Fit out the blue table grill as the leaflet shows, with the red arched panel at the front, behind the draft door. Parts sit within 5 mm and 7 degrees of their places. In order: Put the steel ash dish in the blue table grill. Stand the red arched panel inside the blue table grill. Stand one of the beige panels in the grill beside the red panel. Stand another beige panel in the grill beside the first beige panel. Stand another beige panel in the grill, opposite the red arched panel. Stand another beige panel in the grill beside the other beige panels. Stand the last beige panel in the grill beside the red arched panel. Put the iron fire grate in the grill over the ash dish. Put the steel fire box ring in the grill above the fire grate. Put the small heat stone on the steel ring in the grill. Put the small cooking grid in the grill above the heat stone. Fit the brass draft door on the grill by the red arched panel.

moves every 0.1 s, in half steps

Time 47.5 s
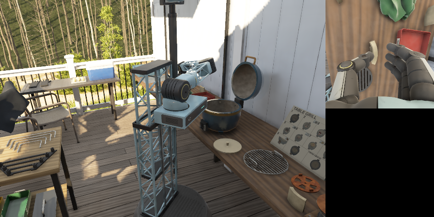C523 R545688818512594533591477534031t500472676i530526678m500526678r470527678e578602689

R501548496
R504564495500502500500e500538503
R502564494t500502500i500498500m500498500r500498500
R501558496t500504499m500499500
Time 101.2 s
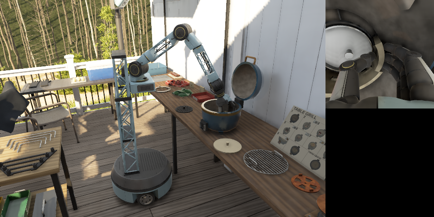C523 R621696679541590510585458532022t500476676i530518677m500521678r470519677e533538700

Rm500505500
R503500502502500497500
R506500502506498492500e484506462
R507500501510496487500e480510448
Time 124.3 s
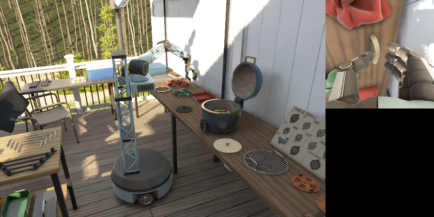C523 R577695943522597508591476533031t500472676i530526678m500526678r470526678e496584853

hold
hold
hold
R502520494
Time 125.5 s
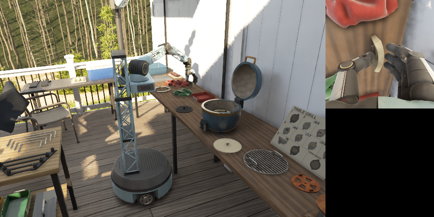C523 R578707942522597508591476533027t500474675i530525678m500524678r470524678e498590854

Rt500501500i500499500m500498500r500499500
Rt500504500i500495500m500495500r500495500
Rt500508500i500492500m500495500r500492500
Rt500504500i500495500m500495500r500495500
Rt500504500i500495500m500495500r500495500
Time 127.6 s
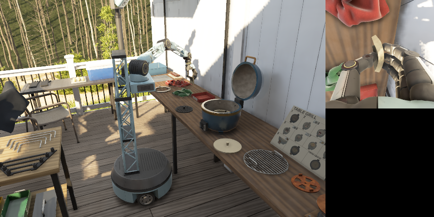C523 R578691942522597508591476533011t500482675i530513677m500517678r470513677e497580852

R503448477
R507428449
R510424423t500512495r500496499
R513428403m500492497
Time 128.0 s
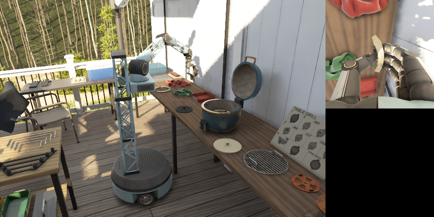C523 R580679932523597509591476532011t500482675i530513677m500517678r470513677e495563847

R512436392t500511496i500497499
R513444385497498500500
R512448382
R511454381498492499500r500497499
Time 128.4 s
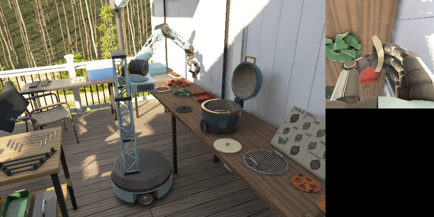C523 R582667908523597509591475534011t500482675i530513677m500517678r470513677e494541833

R509458379500482500500t500510496
R509462377500476500500m500493497
R511464373498474499500i500498499
R509468374498474499500e512436408
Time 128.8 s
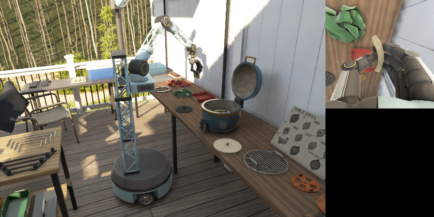C523 R585659881523596513584473548011t500482675i530513677m500517678r470513677e496523814

R507470375500474500500e513442403
R508472381501474498500t500511496i500496499m500492498r500496499e515450404
R509476387501474498500e513456410
R505480394500476500500e512464415
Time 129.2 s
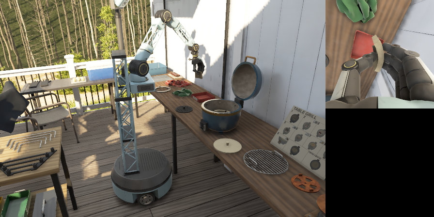C523 R586653856522596519572471563011t500482676i530513677m500517678r470513677e499512794

R505482401500478500500e512470418
R506482405500478500500t500510496i500497499r500497499e511476419
R507484408502478501500t500509496i500498499m500493497e510480421
R504486411502480501500t500509497e508482422
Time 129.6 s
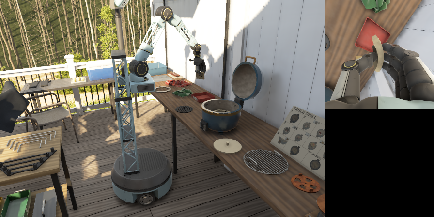C523 R587650835519595523560470574011t500482676i530513677m500517678r470513677e501506776

R504486411501480498500t500508497e506484425
R506486413501478498500e503486428
R503490413502478501500m500494498r500498499
R503490416502480501500
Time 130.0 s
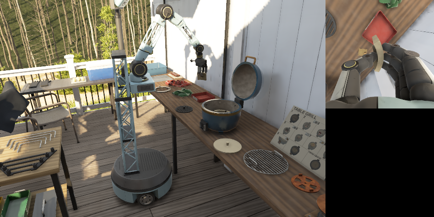C523 R588647817516595527548469582011t500482676i530513677m500517678r470513677e502503760

R503490413503478500500
R503488410503478500500
R504492406502476501500
R503492403502474501500
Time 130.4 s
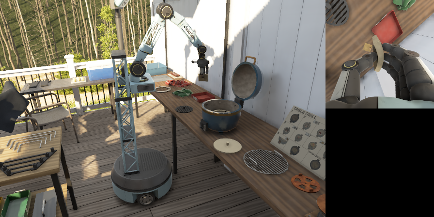C523 R589645797512594531533467588012t500482676i530513677m500517678r470513677e502501746

R504492398503474500500
R505492391503472500500
R504494383503470500500
R503496377502466501500e505510440
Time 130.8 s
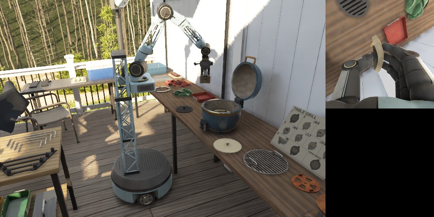C523 R589644778507594534516465592012t500482676i530513677m500517678r470513677e501502731

R503496374502464501500e509514441
R504496373504464501500e511518438
R504498373504464501500
R503500372503462502500
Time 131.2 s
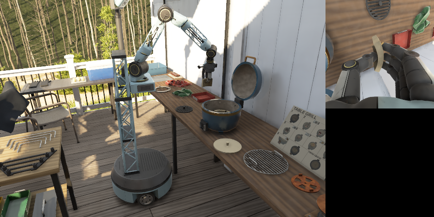C523 R590643747496592538488462592012t500482676i530513677m500517678r470513677e503506718

R501504373503462502500
R503506374503462502500
R503508374503460502500
R503510374503458502500
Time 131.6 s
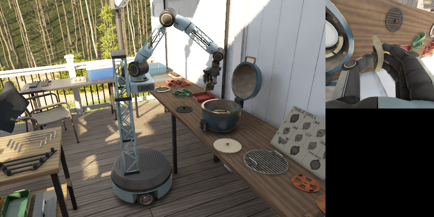C523 R590644720484591538463459583012t500482676i530513677m500517678r470513677e508514703

R503514374503456502500
R502520376502452504500t500509496i500499500r500497499
R499528379502448504500
R501546406500460503500
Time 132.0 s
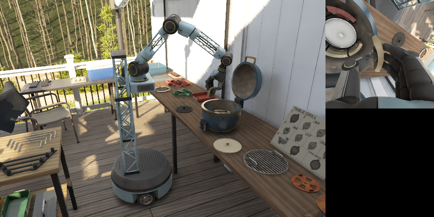C523 R590648693469590532437455564011t500482676i530514677m500517678r470513677e515525690

R501566442499482502500
R502578476
R499582494
R500568503
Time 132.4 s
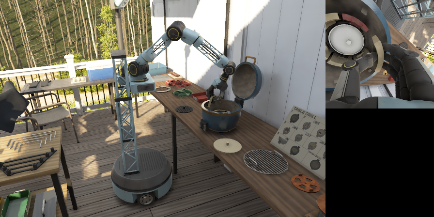C523 R590664684466589530433455558012t500482676i530514677m500517678r470513677e521536684

R500546503
R502522501
R499508502
R500500500
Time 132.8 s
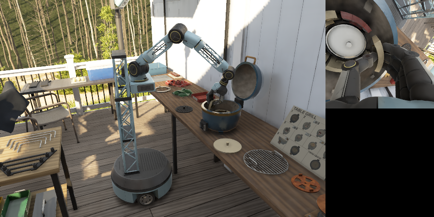C523 R590671684466589530433455559012t500482676i530514677m500517678r470513677e523539683

hold
hold
hold
R496518502
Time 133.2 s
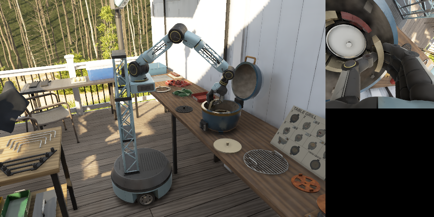C523 R590671684467590529432455559012t500482675i530514677m500517678r470513677e523539683

R495540503497498500500e517516504
R497554500499498504500e526532500
R503554500503500505500e529544490
R501552498503500505500t500510496i500497499m500493498
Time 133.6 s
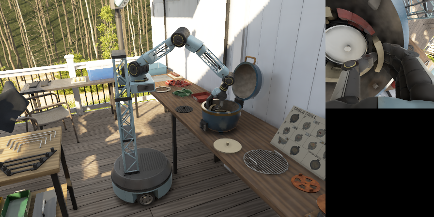C523 R589681685464588530433453558012t500482675i530514677m500517678r470513677e528546682

R498546499503500502500
R498538503
R499530502498500499500
R500526500497500498500
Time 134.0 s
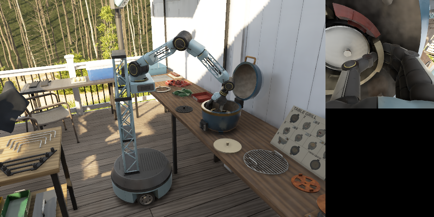C523 R589690684463588530434452558011t500482675i530513677m500517679r470513677e531552680

R499522502498500496500
R500518500498500496500
R501516498497500498500
R504512498497500498500
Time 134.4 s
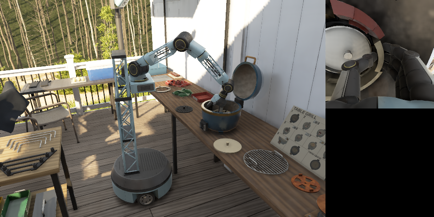C523 R589695684465589529433455559011t500482675i530513677m500517679r470513677e532553680

R504508498t500507497i500499499m500495498r500498499
R501502498498500499500t500502499i500499500m500498499r500499500
Rt500499500i500501500m500501500r500501500
hold
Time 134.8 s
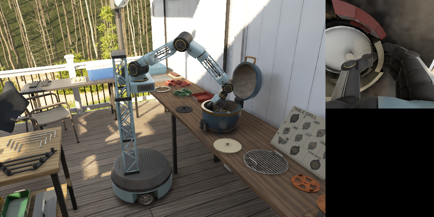C523 R590696684466590528432456559014t500481676i530514678m500518679r470514678e532553680

Rt500499500i500501500m500501500r500501500
Rt500499500i500501500m500501500r500501500
Rt500497500i500503500m500503500r500503500
Rt500495500i500504500m500504500r500504500
Rt500497500i500504500r500505500
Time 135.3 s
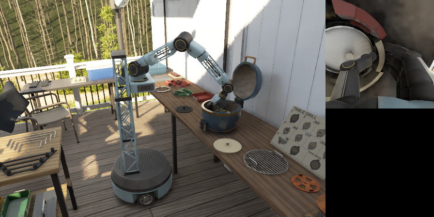C523 R590696684466590528432456559019t500478676i530517678m500521679r470517678e532554680

Ri500503500r500503500
hold
R500498500505500504500
R497498500510498510500
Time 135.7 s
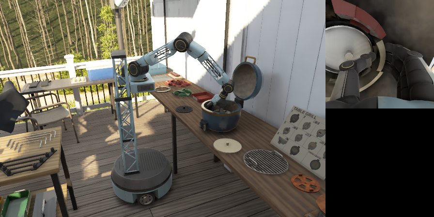C523 R590695684464588530433453558023t500477676i530520678m500523679r470520678e532554680

R495498503513498516500
R493498505515498517500
R493496505516498518500
R495494503515498517500
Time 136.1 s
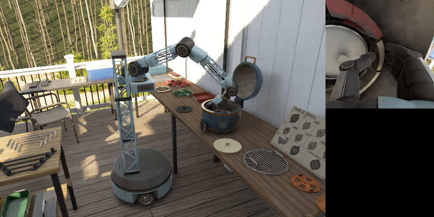C523 R588695685453579539439439551023t500477676i530520678m500523679r470520678e535563677

R500484500m500499499
R505474497
R505480497
Rr500501500
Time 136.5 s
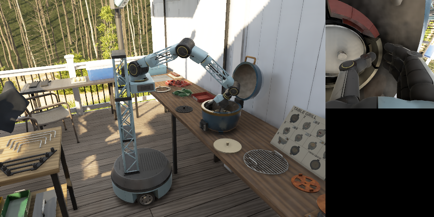C523 R589691685451578540440437549022t500477676i530520678m500522678r470520678e536564676

hold
Ri500501500
R500494500498500499500t500498500i500502500r500502500
R508476493493500492500
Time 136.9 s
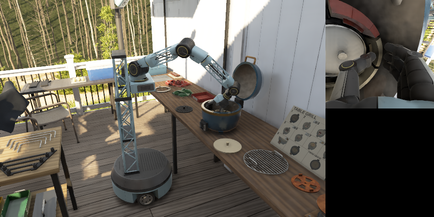C523 R589691685451578540440437549022t500477676i530521678m500522678r470521678e535564677

R516450487487500484500t500498500i500502500m500501500r500502500
R519422482483500479500t500495500i500505500m500504500r500505500
R517406485483500476500t500498500i500502500m500502500r500502500
R506408499483502473500t500495500i500505500m500505500r500505500e432394518
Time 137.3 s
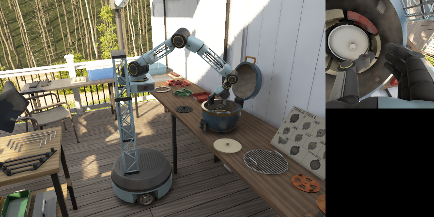C523 R593674681465589529431454556028t500473676i530525678m500525678r470525678e528547681

R492418517482504471500t500494500i500506500m500506500r500506500e412396504
R482430532481504467500e399400501
R474444551482504462500e394402508
R470458570483504461500e398410516
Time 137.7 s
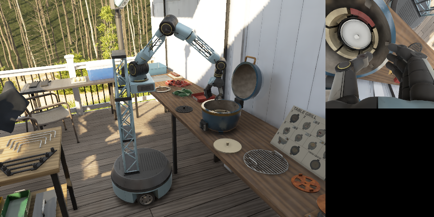C523 R589661690490598516425482564039t500468676i530530678m500530678r470531678e508525682

R466468588484504462500e410416536
R462482605487504462500
R461496617491504467500
R460508621496502473500
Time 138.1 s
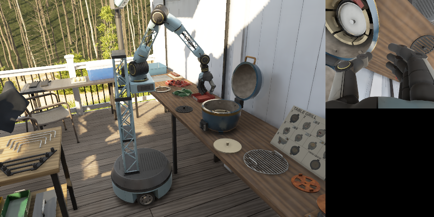C523 R582658712516598506426508566040t500467676i530531678m500530678r470531678e492507696

R463522617502502481500
R463532611504500488500
R460540608505500494500e525496546
R458548607506498499500e536510529
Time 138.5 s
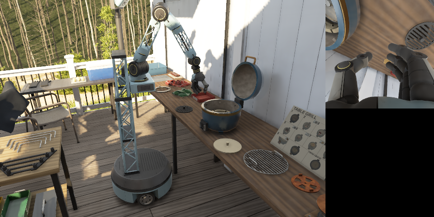C523 R573666736525597508427513567040t500467676i530531678m500530678r470531678e494503711

R456556600505498504500e548520523
R454562593505498507500e558526523
R447568588504498511500e568532524
R442574582503498515500e576544517
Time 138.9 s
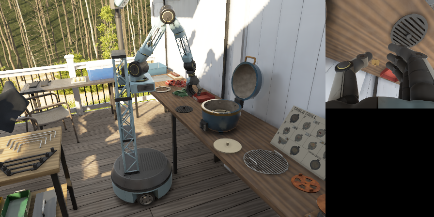C523 R564677754520597510425508566040t500467676i530531678m500530678r470531678e506508717

R441576573501498518500e580552512
R436580567499498520500e581556526
R432580556497498520500e579556545
R431578545494498521500
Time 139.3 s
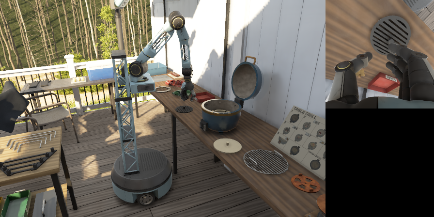C523 R549697769504600509424497565040t500467676i530531678m500530678r470531678e523519724

R441564529491498518500
R456546516492498514500
R474526507495500509500
R487510500
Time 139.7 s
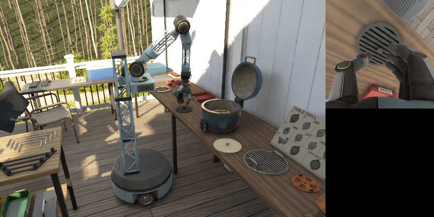C523 R540706772495600504424494565040t500467676i530531678m500530678r470531678e533528732

R498500499499500502500
hold
R500500500
R500512500
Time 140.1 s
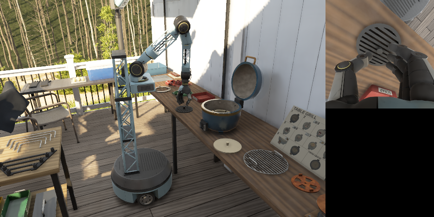C523 R540705772495600504424494565040t500467676i530531678m500530678r470531678e534528731

R504532501500498500500
R506544502t500502500i500498500m500498500r500498500
R504540501500498500500t500504499i500499500r500499500
R501532498t500501500m500499500
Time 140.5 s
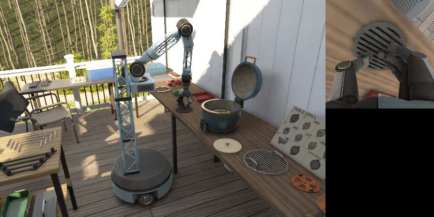C523 R541714773495600504423493563037t500469675i530529678m500529678r470530678e539533738

R500526500t500502500i500499500m500499500r500499500
R500518500t500507498i500496499m500496499r500497499
Rt500500501i500501500m500499500r500501500
Rt500505499i500498500m500497499r500498500
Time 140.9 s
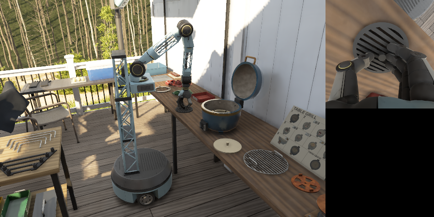C523 R542716772496600503423495564032t500472675i530528677m500527678r470529677e541535743

Rt500513497i500494499m500493499r500493499
Rt500522492i500488497m500488497r500487497
Rt500520492i500489497m500488497
Rt500516494i500489498m500487497r500490498
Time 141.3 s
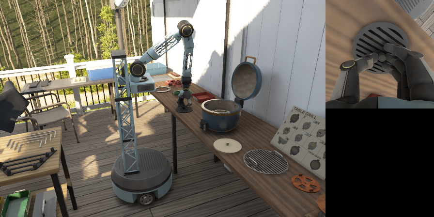C523 R541717772495600504423494563014t500486671i530517675m500523677r470517675e541536744

Ri500492498m500486496r500493498
R499490502t500513496i500494499m500485496r500494499
R499478502t500513495i500496499m500483495r500496499
R500460500t500513495i500497500m500481494r500497500
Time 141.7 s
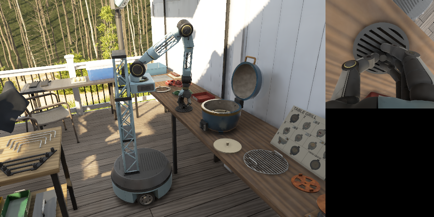C523 R541715773495600504423494563013t500488672i530510673m500524678r470511674e540535741

R500442500t500514494i500497500m500479493r500497500
R501432498m500478493r500497500
R500442500t500514494i500498500r500497500
R500462500t500514494i500498500m500477493
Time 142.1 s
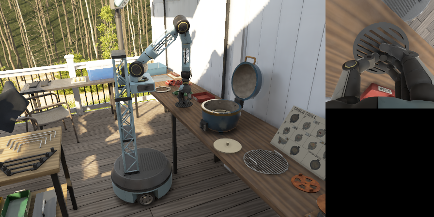C523 R541704772495600503423494563013t500488672i530508674m500524679r470508674e533527731

Rt500515494i500498500m500476492r500498500
R500494500t500515493
Rt500516493i500498500m500475491r500498500
hold
